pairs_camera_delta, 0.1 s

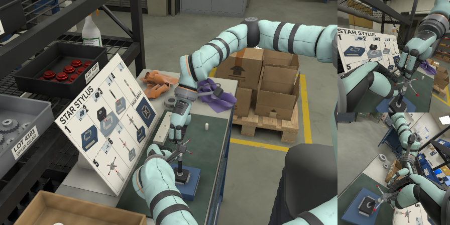R 32 76 905, 2 80 60, -52 53 -68, 2, tips 11 33 104, 21 50 105, 5 45 104. L 10 111 892, 60 11 79, 70 41 -58, 7, tips 12 -25 105, 13 -53 106, 5 -37 62. Base. Camera 1649, -2 -81 -59

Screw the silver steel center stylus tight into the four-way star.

R: position x=+0 y=+2 z=-2 rotation rx=+0.0 ry=+22.0 rz=+16.4 grip=-2 thumb thumb_x=+4 thumb_y=+8 thumb_z=-3 index index_x=-2 index_y=-7 index_z=-2 middle middle_x=+0 middle_y=-1 middle_z=+0 | L: position x=+0 y=+0 z=+0 grip=+1 thumb thumb_x=+0 thumb_y=+0 thumb_z=+0 index index_x=+0 index_y=+0 index_z=+0 middle middle_x=+0 middle_y=+0 middle_z=+0 | base forward=+0 left=+0 turn_left=+0.0
